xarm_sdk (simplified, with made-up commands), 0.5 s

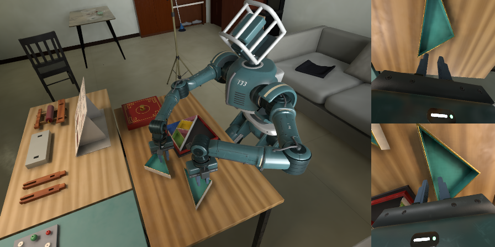R 550 60 34, 0 1 -100, 100 -7 0, 24. L 460 321 115, -1 -1 -100, -99 12 1, 24. Base. Camera 674 811 858, -25 -73 -63, -92 38 -8
right.set_servo_cartesian([550.3, 60.4, 34.2, -179.8, -0.4, 86.2])
right.set_gripper_position(187)
left.set_servo_cartesian([460.1, 320.7, 114.8, 179.6, -0.6, -97.0])
left.set_gripper_position(185)
base.move(0.0, 0.0, 0.0)

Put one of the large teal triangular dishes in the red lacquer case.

right.set_servo_cartesian([550.3, 60.6, 28.9, -179.9, -0.5, 85.9])
right.set_gripper_position(1)
left.set_servo_cartesian([460.0, 320.8, 114.7, 179.6, -0.6, -97.0])
base.move(-0.2, -0.1, 0.0)
